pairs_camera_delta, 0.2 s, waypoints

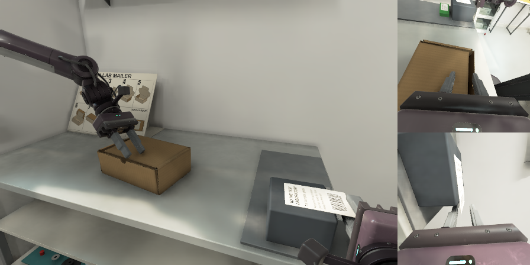R 266 136 382, 31 -21 93, 4 -97 -23, 28. L -180 50 612, 58 79 -21, -50 15 -85, 41. Base. Camera 1123, 0 -94 -33

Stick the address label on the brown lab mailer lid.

R: position x=+0 y=+0 z=+0 grip=-26 | L: position x=+0 y=+1 z=+0 rotation rx=+0.1 ry=+0.0 rz=+0.1 grip=+1 | base forward=+0 left=+0 turn_left=+0.0
